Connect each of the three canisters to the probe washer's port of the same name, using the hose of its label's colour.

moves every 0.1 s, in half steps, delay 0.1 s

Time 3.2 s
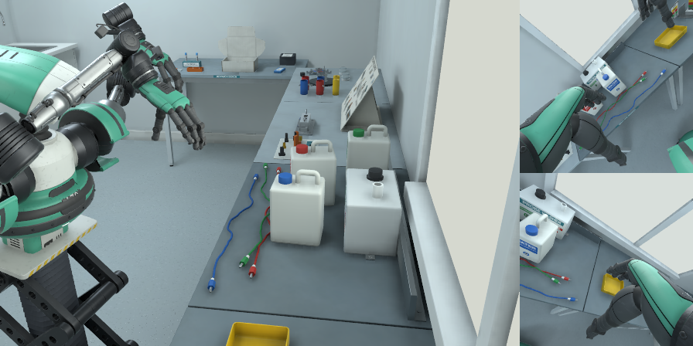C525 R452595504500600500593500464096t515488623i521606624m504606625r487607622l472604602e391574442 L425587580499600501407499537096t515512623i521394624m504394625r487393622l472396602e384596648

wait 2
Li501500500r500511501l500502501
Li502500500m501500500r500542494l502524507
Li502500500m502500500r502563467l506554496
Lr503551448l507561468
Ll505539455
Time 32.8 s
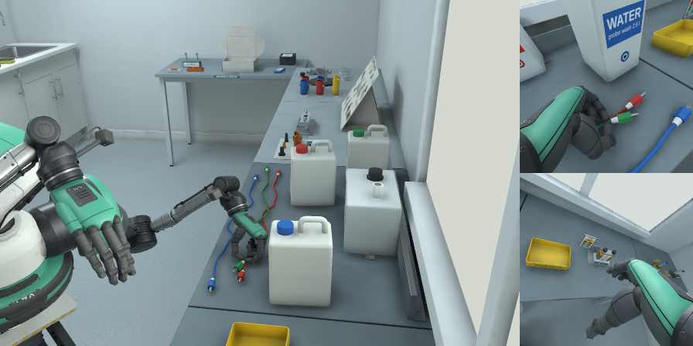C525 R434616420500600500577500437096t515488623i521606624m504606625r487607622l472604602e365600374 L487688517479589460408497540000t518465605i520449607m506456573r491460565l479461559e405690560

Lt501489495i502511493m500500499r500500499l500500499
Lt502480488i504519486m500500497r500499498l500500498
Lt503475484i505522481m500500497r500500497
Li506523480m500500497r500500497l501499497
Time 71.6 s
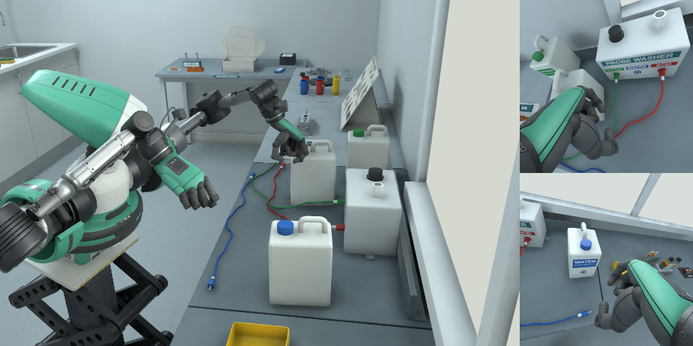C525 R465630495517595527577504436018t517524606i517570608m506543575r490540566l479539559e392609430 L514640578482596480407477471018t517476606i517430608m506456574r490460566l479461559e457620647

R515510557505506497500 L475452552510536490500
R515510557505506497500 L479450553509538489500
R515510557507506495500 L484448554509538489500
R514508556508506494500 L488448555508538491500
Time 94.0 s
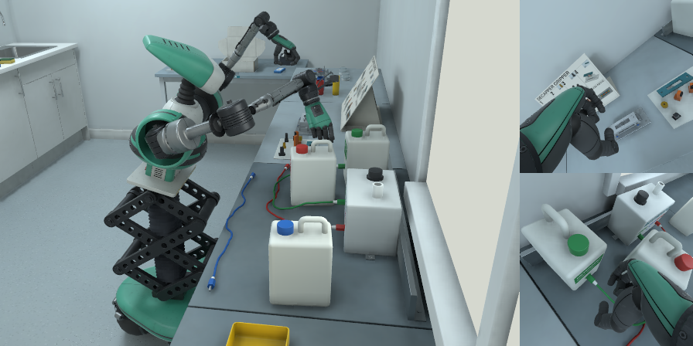C525 R552647652518593531532524408018t517524606i517571608m506543574r490540566l478540558e477611598 L525613775500600500401500517018t517476606i517430608m506457574r490460566l479461559e453629805

R444442446491464505500
R446454427489466504500
R451466418489466504500l501499501e443494427
R454470415489464504500
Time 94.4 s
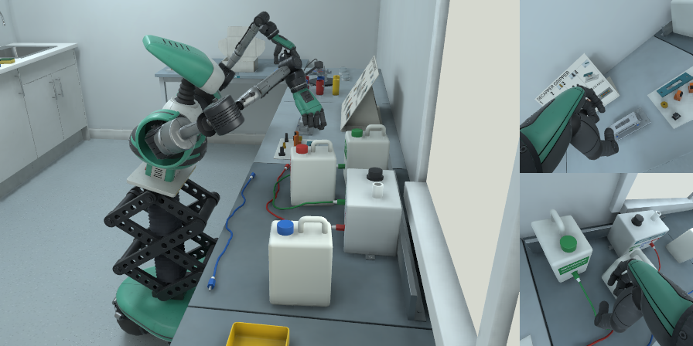C525 R540636640508596526554518418018t517524606i517571608m506543574r490540566l478540559e467608584 L525613774500600500401500517018t517476606i517430608m506456574r490460566l479461559e453629805

R455472413487464503500
R453476412487464503500
R453476412489464501500
R453474412487464500500
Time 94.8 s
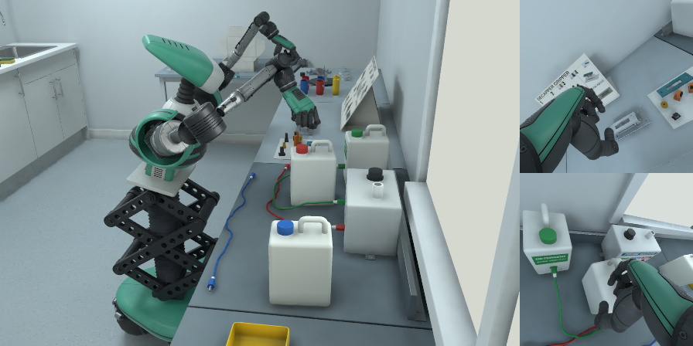C525 R531631622500598520573513433018t517524606i517571608m506543574r490540566l479539560e454611570 L525613775500600500401500517018t517476606i517430608m506456574r490460566l479461559e453629805

R452472414487466500500
R451472415487466500500
R451470415488464498500
R451470418487464497500
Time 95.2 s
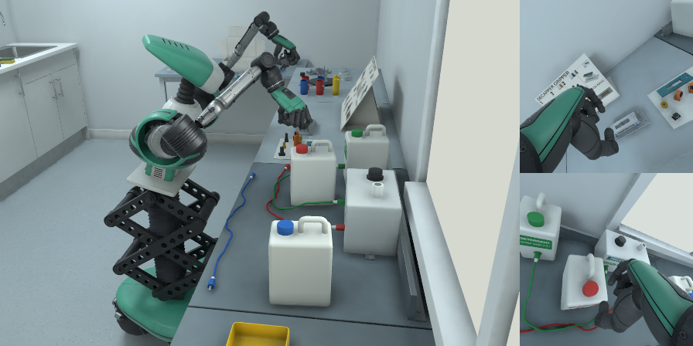C525 R521625604497599511588507452018t517524606i517571608m506543574r490540566l479539560e440617561 L525613775500600500401500517018t517476606i517430608m506456574r490460566l479461559e453629805

R455472426488464495500
R460478438490464497500
R470484455490470497500
R480488468493476496500
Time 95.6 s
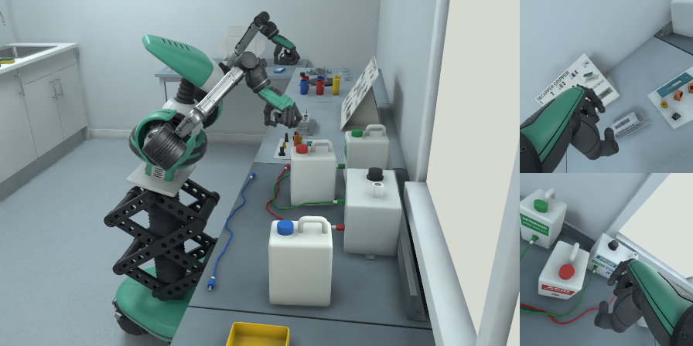C525 R512620589499600503597502476018t517524606i517571608m506543574r490540566l479539560e430622556 L525613774500600500401500517018t517476606i517430608m506457574r490460566l479461559e453629805

R488494483
hold
hold
R502498501500500500500
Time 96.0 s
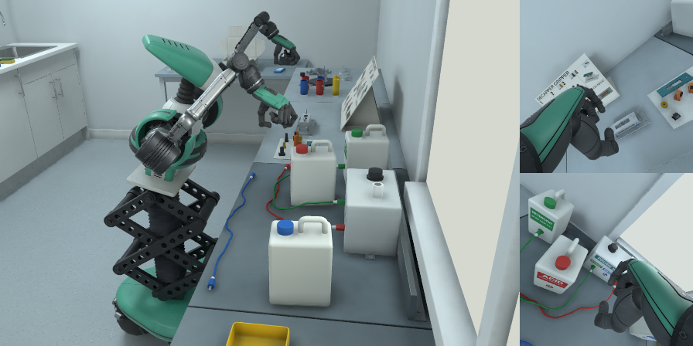C525 R510619586500600500599500484018t517524606i517571608m506543574r490540566l479539560e428623556 L525613775500600500401500517018t517476606i517430608m506456574r490460566l479461559e453629805

hold
B500494500
B499484500
B499472500
B499462500
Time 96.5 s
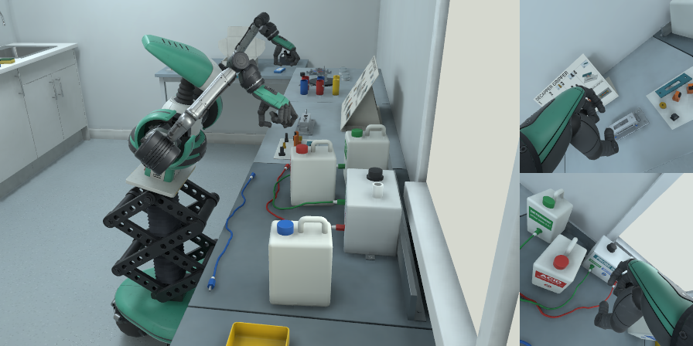C525 R509618581500600500599500484018t517524606i517571608m506543574r490540566l479539560e427623550 L524614770500600500401500517018t517476606i517430608m506456574r490460566l479461559e452629800

B499453500
R499502494 B499446500
B499442500
B498440500
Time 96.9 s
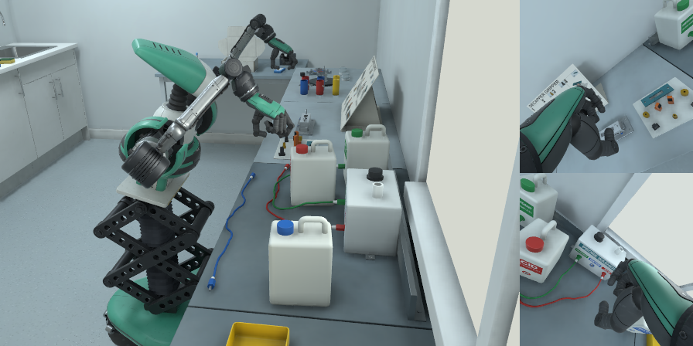C525 R505618559500600500599500484018t517524606i517571608m506543574r490540566l479539560e423623529 L520613748500600500401500517018t517476606i517430608m506457574r490460566l479461559e448629778

B498440500
B498442499
B499447499
B499455500
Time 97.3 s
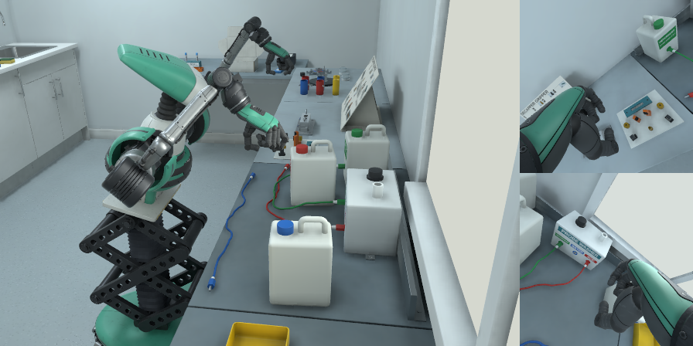C525 R500619532500600501599500483018t517524606i517571608m506543574r490540566l479539560e418623505 L515613721500600501401500517018t517476606i517430608m506456574r490460566l479461559e443629755

B499464500
B499474500
B500486500
hold
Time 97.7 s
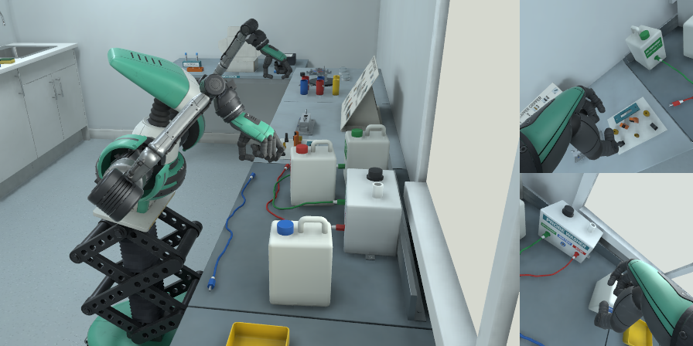C525 R498619523500600501599500484018t517524606i517571608m506543574r490540566l479539560e416623494 L513613712500600501401500517018t517476606i517430608m506457574r490460566l479461559e441629743

hold
hold
hold
hold
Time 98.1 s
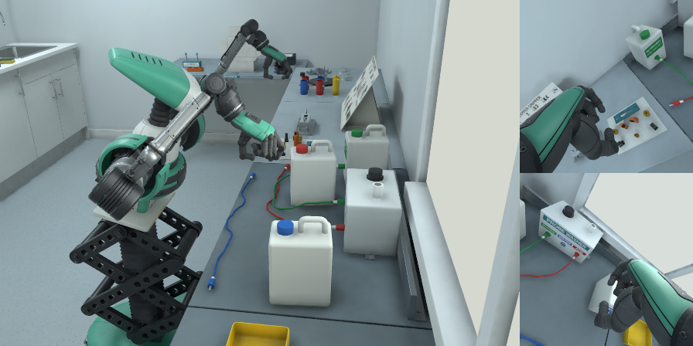C525 R498618525500600500599500484018t517524606i517571608m506543574r490540566l479539560e417623494 L513614713500600500401500517018t517476606i517430608m506456574r490460566l479461559e441629744

hold
hold
hold
hold
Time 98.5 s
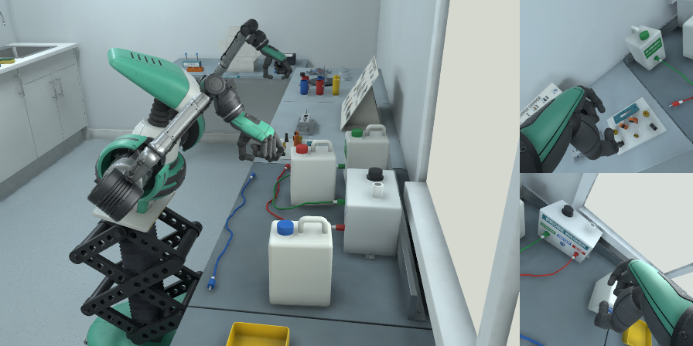C525 R498619524500600500599500484018t517524606i517571608m506543574r490540566l479539560e416623494 L513613713500600500401500517018t517476606i517430608m506456574r490460566l479461559e441629743

hold
R499508520503500500500
R497518544506502499500
R495526569508502499500
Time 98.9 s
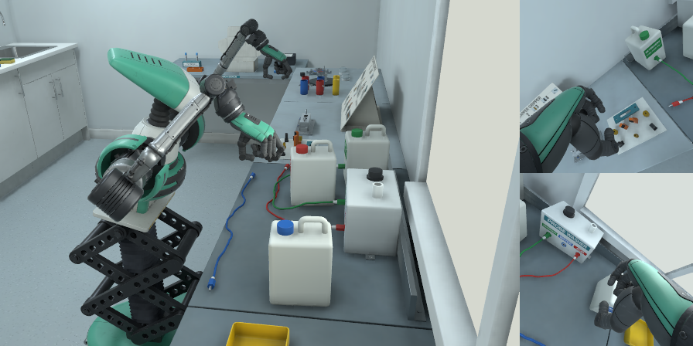C525 R498620528500600502599500483018t517524606i517571608m506543574r490540566l479539560e417624494 L513613713500600500401500517018t517476606i517430608m506456574r490460566l479461559e441629743

R495532581508502499500
R496540593508502499500
R495542600511502499500
R497542604511502499500e528488510
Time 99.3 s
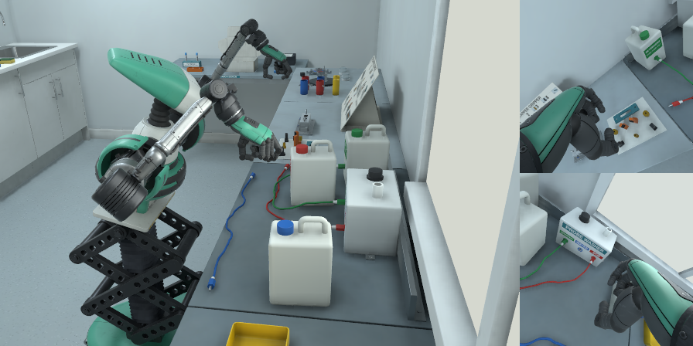C525 R497628547501600509598500481018t517524606i517571608m506543574r490540566l479539560e420623495 L513613713500600500401500517018t517476606i517430608m506456574r490460566l479461559e441629743

R498544602511502499500e531484513
R500544604511502499500e538482516
R497544604511502499500
R496544603511502499500
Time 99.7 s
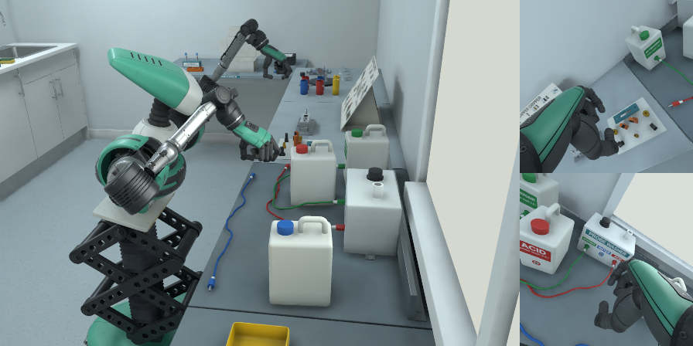C525 R497638569502599516598501480018t517524606i517571608m506543574r490540566l479539560e428620498 L513613713500600500401500517018t517476606i517430608m506457574r490460566l479461559e441629743

R493544603511502499500
R490544603511502499500
R487544604511502499500e560476544
R483544602511502499500
